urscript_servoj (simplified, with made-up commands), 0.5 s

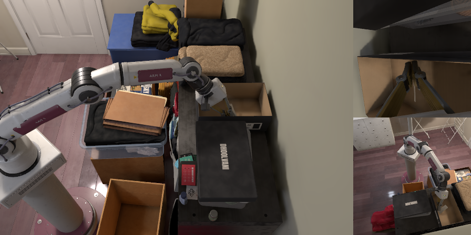R joints 36 59 38 -27 50 110, 655 -572 1022, 25 -61 -75, -63 49 -61, 1. Camera 15 -852 1958, 44 39 -81, 66 -75 0
servoj([0.6209, 1.0215, 0.6578, -0.4649, 0.8782, 1.9138])
rq_move(254)

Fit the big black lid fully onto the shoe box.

rq_move(202)
